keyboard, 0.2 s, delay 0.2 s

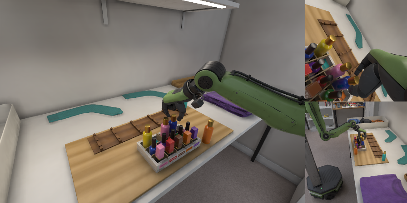R 91 295 464, 14 96 24, -84 -2 55, 18, tips 15 24 124, 15 70 126, 6 44 70, -10 42 62. Base. Camera 418, 2 45 89, 100 -3 0

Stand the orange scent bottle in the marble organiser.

> d4 r16 e2 x1 middle 0 0 1 ring 0 -1 1
